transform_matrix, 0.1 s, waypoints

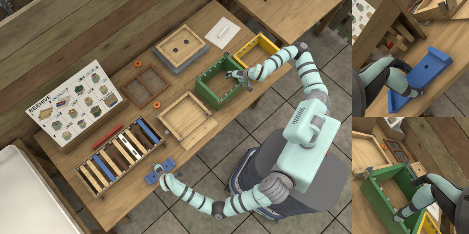R 510 -190 212, 0 0 -100, 100 0 0, 81, tips 13 -10 103, 18 89 104, 3 90 105. L 602 408 15, 0 0 -100, -95 33 0, 52, tips 13 -7 104, 18 -71 105, 4 -72 105. Base. Camera 355 601 1740, 19 -28 -94, -84 -55 -1
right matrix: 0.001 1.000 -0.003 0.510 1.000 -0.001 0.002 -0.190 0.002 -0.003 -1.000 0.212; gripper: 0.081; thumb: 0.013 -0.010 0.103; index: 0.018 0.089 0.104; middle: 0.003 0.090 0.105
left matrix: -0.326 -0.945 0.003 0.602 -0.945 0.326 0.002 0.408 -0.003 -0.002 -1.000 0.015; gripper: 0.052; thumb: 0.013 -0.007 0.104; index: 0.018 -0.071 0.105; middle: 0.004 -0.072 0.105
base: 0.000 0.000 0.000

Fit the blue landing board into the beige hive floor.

right matrix: 0.000 1.000 -0.001 0.511 1.000 0.000 0.000 -0.189 0.000 -0.001 -1.000 0.212
left matrix: -0.317 -0.948 0.004 0.602 -0.948 0.317 0.003 0.408 -0.004 -0.003 -1.000 0.021; gripper: 0.037; thumb: 0.014 -0.025 0.102; index: 0.018 -0.060 0.104; middle: 0.004 -0.066 0.104
